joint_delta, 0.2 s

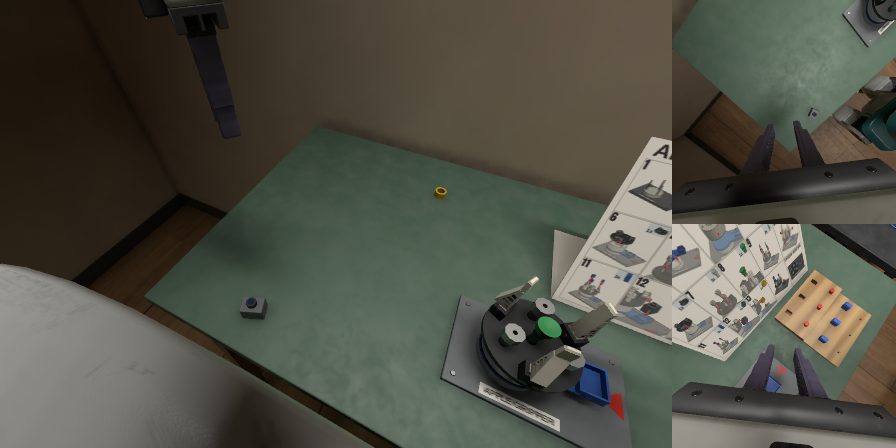R joints 120 57 -118 124 -99 92 123, 424 -331 162, 20 -35 -92, -87 -50 0, 36. L joints 121 63 -93 103 -69 111 6, 400 329 307, 0 0 -100, -61 -79 0, 36. Torso joints 396. Base. Camera 140 35 512, 59 29 -76, 44 -90 0

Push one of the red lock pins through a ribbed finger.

R477544445544353518518500 B500500500
